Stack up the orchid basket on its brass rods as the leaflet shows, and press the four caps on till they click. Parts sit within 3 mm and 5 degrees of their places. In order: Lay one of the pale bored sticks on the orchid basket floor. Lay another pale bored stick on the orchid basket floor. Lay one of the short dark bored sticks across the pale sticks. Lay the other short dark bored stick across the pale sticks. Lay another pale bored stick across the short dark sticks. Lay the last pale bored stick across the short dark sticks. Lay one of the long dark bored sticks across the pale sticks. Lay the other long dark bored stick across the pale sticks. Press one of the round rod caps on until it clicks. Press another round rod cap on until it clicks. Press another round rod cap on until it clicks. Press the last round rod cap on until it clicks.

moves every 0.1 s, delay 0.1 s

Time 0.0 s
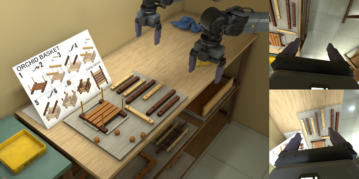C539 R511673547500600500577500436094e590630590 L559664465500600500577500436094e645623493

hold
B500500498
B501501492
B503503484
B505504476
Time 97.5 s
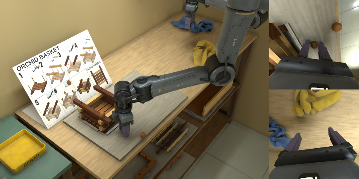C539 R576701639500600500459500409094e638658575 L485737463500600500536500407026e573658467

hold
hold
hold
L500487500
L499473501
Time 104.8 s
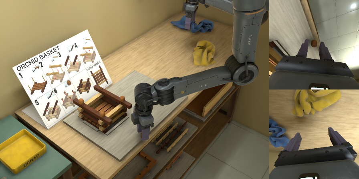C539 R576701639500600500459500409094e638658575 L505736458500600500536500407039e592658468

hold
L500500499500500500461
hold
L500500500
hold
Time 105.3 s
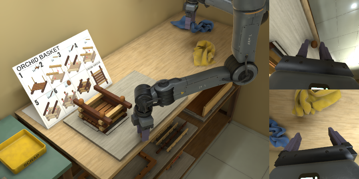C539 R576701639500600500459500409094e638658575 L505736458500600500536500407039e592658468

hold
hold
hold
hold
L500487500
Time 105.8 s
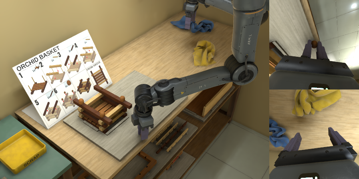C539 R576701639500600500459500409094e638658575 L505736458500600500536500407021e592658468

L498473501
L494462506
L490456511
L484457518
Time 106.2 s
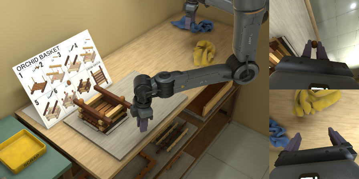C539 R576701639500600500459500409094e638658575 L503723460500600500536500407021e593657469

L478463525
L472470530
L469476533
L467483536
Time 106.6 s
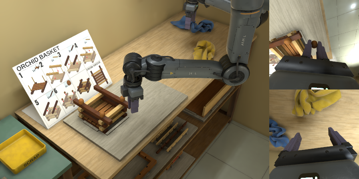C539 R576701639500600500459500409094e638658575 L493708471500600500536500407021e585658468

L467488537
L467492537
L466495537
L465499538
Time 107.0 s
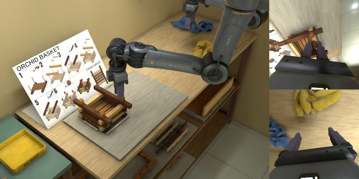C539 R576701639500600500459500409094e638658575 L478703487500600500536500407021e569658469

L466502538
L468506536
L471509533
L479511524
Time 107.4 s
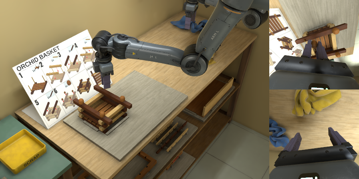C539 R576701639500600500459500409094e638658575 L464705504501600500536499407021e551654476

L487512514
L495508506
hold
hold
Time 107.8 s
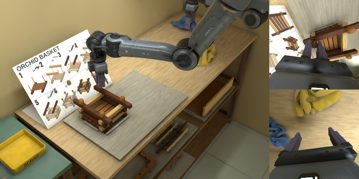C539 R576701639500600500459500409094e638658575 L458709509500600500536500407021e544650480

hold
L501504500
L501508500
L501510500
L500510500
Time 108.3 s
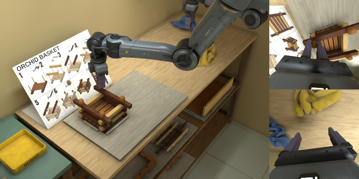C539 R576701639500600500459500409094e638658575 L459710509500600500536500407021e544650480

L500509500
L500508500
L500507500
L501509500
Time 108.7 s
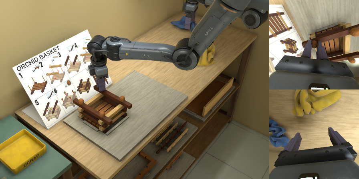C539 R576701639500600500459500409094e638658575 L459714509500600500536500407021e544650480

hold
hold
L501503500
L501500500500500500515
hold
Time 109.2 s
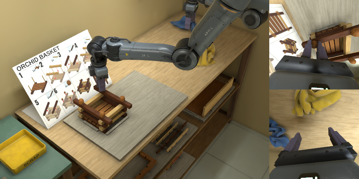C539 R576701639500600500459500409094e638658575 L459714509500600500536500407021e544650480

L501499500
hold
hold
L500500500
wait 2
L500489500
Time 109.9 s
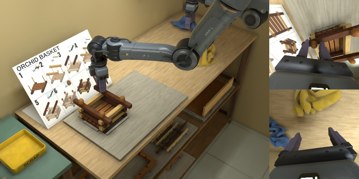C539 R576701639500600500459500409094e638658575 L459714509500600500536500407036e544650480

L501479500500500500540
L505481498500500500540
L513487495500500500540
L526488491500500500540
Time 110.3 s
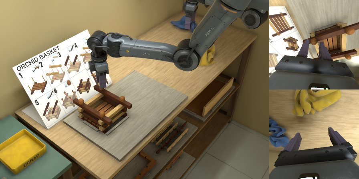C539 R576701639500600500459500409094e638658575 L460708509500600500536500407036e546651479

L538486487500500499540
L546485485500500499535
L548484484
L547485484
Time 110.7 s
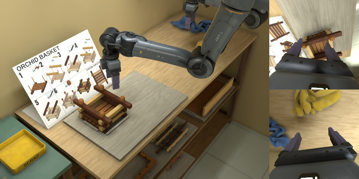C539 R576701639500600500459500409094e638658575 L475701504500600500536500407076e560656474

L544487485
L535491488
L524496492
L511499496
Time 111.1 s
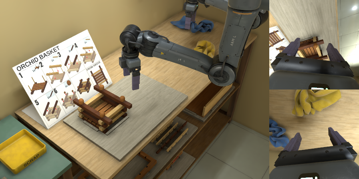C539 R576701639500600500459500409094e638658575 L494696497500600500536500407093e577659467

hold
L500500500
hold
hold
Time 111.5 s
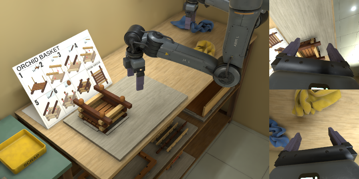C539 R576701639500600500459500409094e638658575 L497695496500600500536500407093e580659466

hold
hold
hold
hold
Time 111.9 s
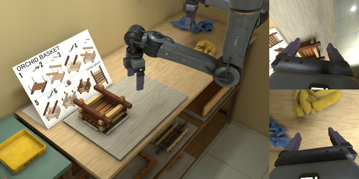C539 R576701639500600500459500409094e638658575 L497695496500600500536500407093e580659466

hold
hold
hold
hold
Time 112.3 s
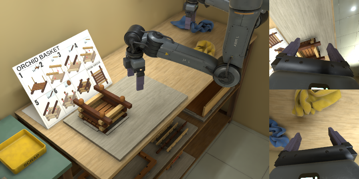C539 R576701639500600500459500409094e638658575 L497695496500600500536500407093e580659466

done
